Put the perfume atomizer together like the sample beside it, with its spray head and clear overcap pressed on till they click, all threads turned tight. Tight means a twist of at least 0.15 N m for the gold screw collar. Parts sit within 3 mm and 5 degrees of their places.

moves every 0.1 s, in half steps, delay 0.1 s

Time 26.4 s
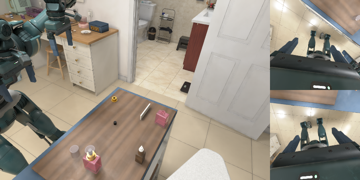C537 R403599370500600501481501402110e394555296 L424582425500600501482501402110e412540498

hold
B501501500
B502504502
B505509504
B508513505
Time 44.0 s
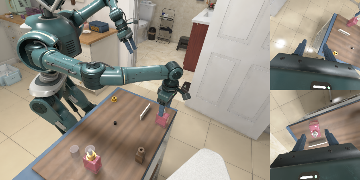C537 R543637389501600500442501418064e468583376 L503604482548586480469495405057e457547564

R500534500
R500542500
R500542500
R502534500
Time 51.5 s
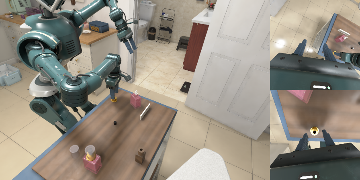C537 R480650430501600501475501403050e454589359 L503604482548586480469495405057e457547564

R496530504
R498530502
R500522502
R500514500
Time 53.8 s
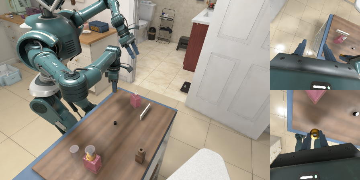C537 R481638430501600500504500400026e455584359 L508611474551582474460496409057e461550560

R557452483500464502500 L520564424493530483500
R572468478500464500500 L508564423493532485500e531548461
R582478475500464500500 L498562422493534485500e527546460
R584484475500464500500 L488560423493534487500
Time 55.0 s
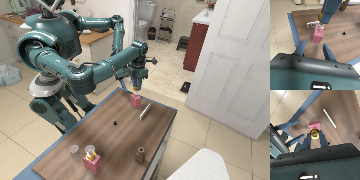C537 R510629422501600500554500416026e460581365 L502642435541563435415501447057e475580540

hold
R500502500 L500502498
R500512502 L503506490
R500524502 L506512477e502504478
R500530502e500508502 L509520467e505510463
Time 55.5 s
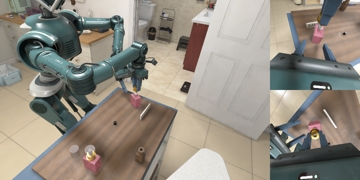C537 R510632422501600500554500416026e460582365 L503643432541563435415501447057e475581538

R500526500 L511524463
R500514500 L513524467
L516528473
L514520477
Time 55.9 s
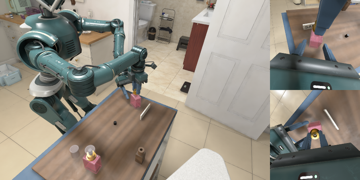C537 R510635422501600500554500416026e460583365 L506649425541564435415501447057e476585530

L509516483
L505508492
hold
hold
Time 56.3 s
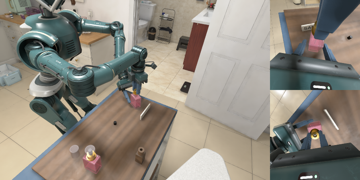C537 R510635422501600500554500416026e460583365 L507651423541564435415500447057e476587527

L500500500500500500460
L500500500500500500460
L500500500500500500460
L500500500500500500460
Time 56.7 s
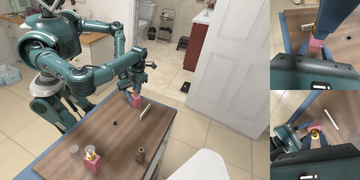C537 R510635422501600500554500416026e460583365 L507651423541563435415500447038e476587527

L500500500500500500490
L500500500500500500490
L500500500500500500490
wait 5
R500502500
R500504498
R498506498
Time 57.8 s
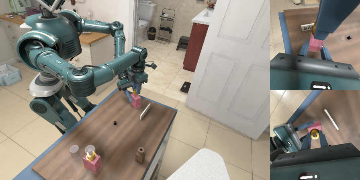C537 R510635422501600500554500416026e460583365 L507651423541563435415500447038e476587527

R498506500
R500506500
R500506500
R500506500
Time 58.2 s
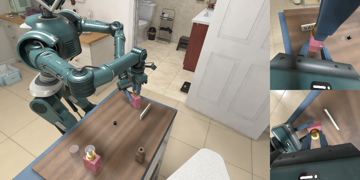C537 R510637422501600500554500416026e460583365 L507651423541563435415500447038e476587527

hold
hold
R500500500500544500500
R500500500500588500500
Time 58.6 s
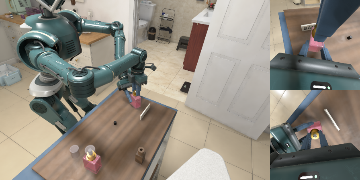C537 R510637422500600500554500416026e460584365 L507651423541564435415500447038e476587527

R500500500500604500500
R500500502500604500500
R500500502498606500500e502496502
R500500502498604502500
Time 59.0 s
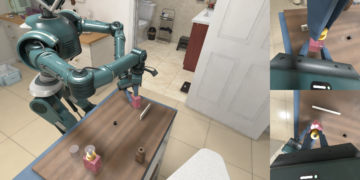C537 R510637422501600501484501401026e460584365 L507651423541563434415500447038e476587527

R500500500500604502500 L500500500
R500500500500606500500
R500500500500608500500
R500500502500606500500e502496502
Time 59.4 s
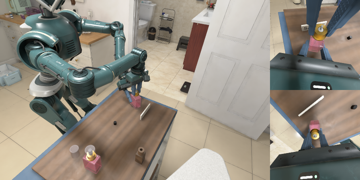C537 R510638422501600500418501442026e460584365 L507651423541564434415500447038e476587527

R500500502500604502500
R502500502500606502500
R502500500500606500500
R502500500500604500500
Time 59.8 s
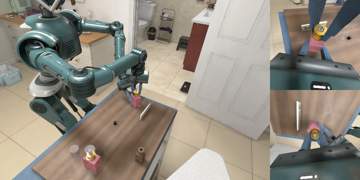C537 R510638422500600500404500529026e460584365 L507651423541564435415499447038e476587527

R500500500500604500500
R500500500500604500500e500492498
R502500500500606500500
R502500500500606500500
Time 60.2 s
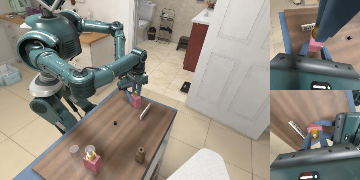C537 R510638422501600500453500588026e460583365 L507651423541564435415500447038e476587527

R502500500500606500500
R502500500500606500500
R502500500500606500500
R502500498500606500500
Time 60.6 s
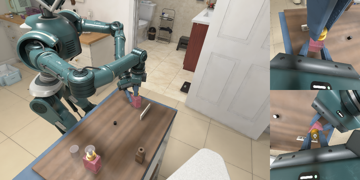C537 R510638422500600501522499598026e460584365 L508651423541564435415500447038e476587527

R500500498498604500500
R500500498498604500500
R500500500500606500500e502494502
R502500500500606502500
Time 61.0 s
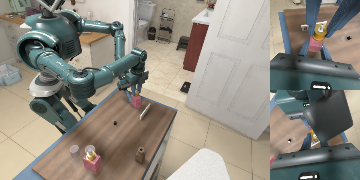C537 R510638422501600500585499553026e460585365 L507651422541563435415500447038e476587527

R500500500500606502500
R500500500500600500500
R500500500500560500500
R500500500500520502500
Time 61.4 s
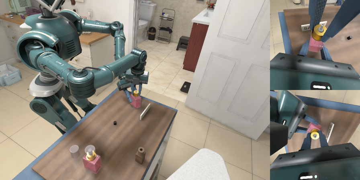C537 R510638422501600501597499476026e460584365 L507651423541564435415500447038e476587527

hold
hold
R500500500500500500512
hold
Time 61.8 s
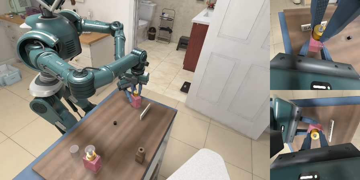C537 R510638422501600500595500468026e460584365 L507651423541564435415500447038e476587527

hold
hold
R500500500500476500500
R500500500500434500500
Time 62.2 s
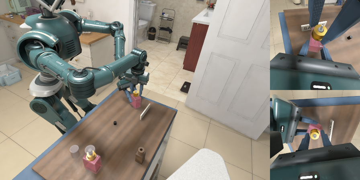C537 R510638422501600500595499468038e460584365 L507651423541563435415500447038e476587527

R500500500500404500500
R500500500500396500500
R500502500500394500500e502494502
R500502500500394500500
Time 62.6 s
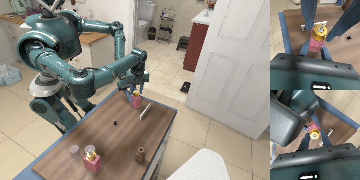C537 R510638422500600501595499530038e460585365 L507651423541563435415500447038e476587527

R500500500500396500500
R500500500500396500500
R500500500500396498500
R500500500500396498500
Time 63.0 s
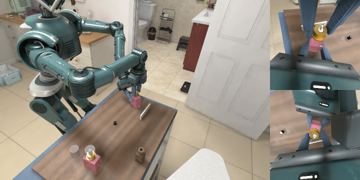C537 R510638422500600500536500593038e460584365 L507651423541563435415500447038e476587527

R500500500500394500500
R500500500500396500500
R500500500500394500500e502494502
R500500500500394500500
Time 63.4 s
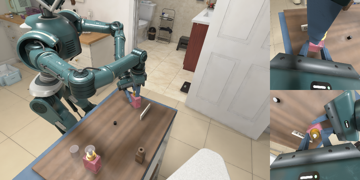C537 R510638422500600500457500590038e460584365 L507651423541563435415500447038e476587527

R500500502502396500500
R500500500502396500500
R500500500500396500500
R500500500500394500500
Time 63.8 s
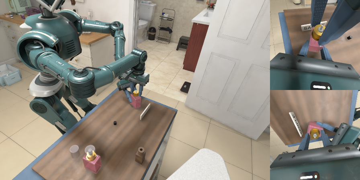C537 R510638422500600501409500542038e460584365 L507651423541563435415500447038e476587527

R500502500500394500500
R500502498500396500500e500492498
R500500500500396500500
R500498500500396500500
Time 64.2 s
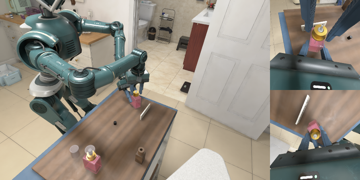C537 R510639422500600500407500463038e460584365 L507651423541564435415500447038e476587527

R500500500502394500500
R500500500502394500500
R500500500500396498500
R500500500500396498500
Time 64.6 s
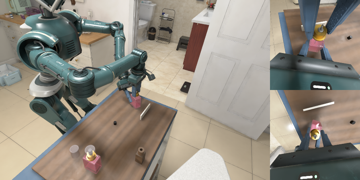C537 R510638422500600501471501404038e460584365 L507651423541564435415500447038e476587527

R500502500500396500500
R500502500500394500500e502494502
R500500500500418500500
R500498500500462500500
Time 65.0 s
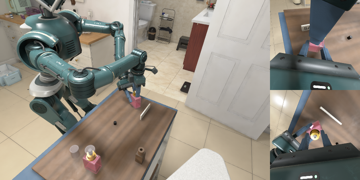C537 R510639422500600501540500408038e460584365 L507651423541564435415500447038e476587527

R500500500
hold
hold
R500500500500500500462
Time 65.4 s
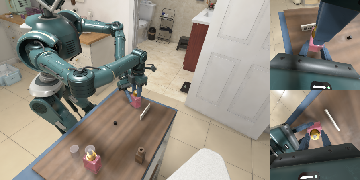C537 R510639422500600501554500416038e460584365 L507651423541563435415500447038e476587527

hold
hold
hold
hold
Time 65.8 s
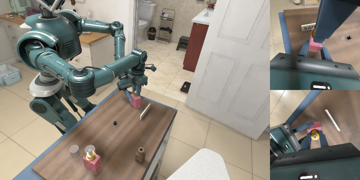C537 R510639422500600501555500416026e460584365 L507651423541564435415500447038e476587527

hold
R500500500500524500500
R500500500500566500500
R500500500500596500500
R500500500498606500500
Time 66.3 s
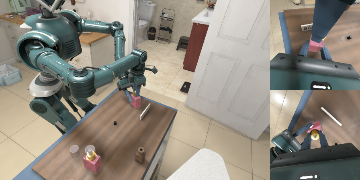C537 R510639422500600501524501403026e460584365 L507651423541563435415500447038e476587527

R500500500498604500500
R500500500500606500500
R500500500500606500500e502496502
R500500500498604502500
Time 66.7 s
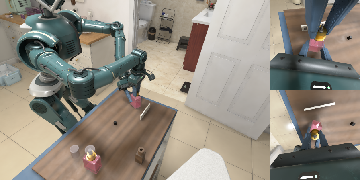C537 R510639422501600501447501415026e460585365 L507651423541563434415500447038e476587527

R500500502498604502500
R500500500498606500500
R500500500500606500500
R500500500500604500500
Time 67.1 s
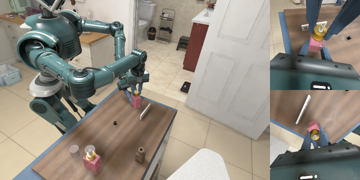C537 R510639422501600500402501479026e460585365 L507651423541563434415499447038e476587527

R500500502500606502500e502494502
R500500502500604502500
R500500502500606500500
R500500500500604500500
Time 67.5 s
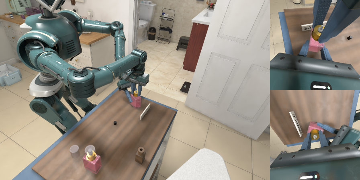C537 R510639422501600500417500556026e460584365 L507651423541564435415499447038e476587527

R502500500500604502500
R502500500500606502500
R502500500500606500500
R502500500500606500500
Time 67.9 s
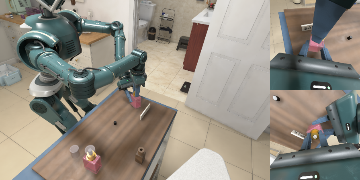C537 R510639422500600501492499600026e460585365 L507651423541564435415500447038e476586527

R502500500500606500500e502494502
R502500500498606500500
R502500500498606500500
R502500500500606500500
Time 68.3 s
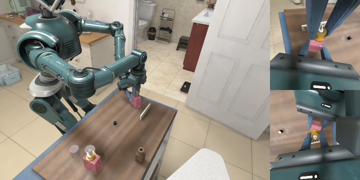C537 R510639422500600501559499581026e460584365 L508651423541563435415500447038e476587527

R502500498500606500500
R500500498498606500500
R500500498498606502500
R502500500500604502500e502494502
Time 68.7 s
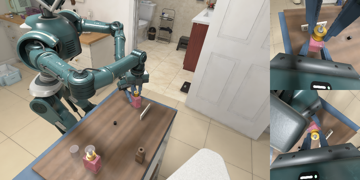C537 R510639422501600501599499514026e460585365 L507651422541564435415500447038e476587527

R502500500500582502500
R500500500500540500500
hold
hold
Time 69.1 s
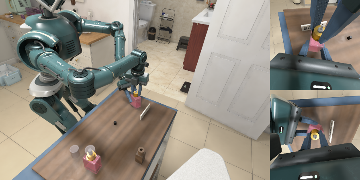C537 R510639422501600501594499467026e460585365 L507651422541564435415500447038e476587527

R500500500500500502512
hold
R500500500
hold
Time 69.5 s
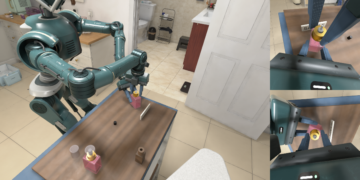C537 R510639422500600501594500467038e460585365 L507651422541563435415500447038e476587527

R500500500500492500500
R500500500500454500500
R500500500500416500500
R500500500500398500500
